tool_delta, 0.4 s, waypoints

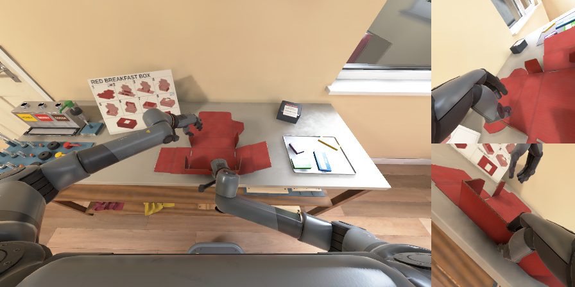R 3 650 328, -2 99 11, -15 -11 98, 0, tips 17 41 121, 24 55 123, 6 52 123, -13 52 120. L -101 540 500, 18 97 19, -68 26 -68, 27, tips 17 -27 123, 26 -70 125, 6 -71 124, -15 -72 121. Base. Head 0 52. Camera 669, 0 79 62, 100 0 0

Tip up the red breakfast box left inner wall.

R499498508502500500500t505526488i498481490m500488494r500501500 L500509482498498492507t500506501i500498500m500499500r500500500 B500500500
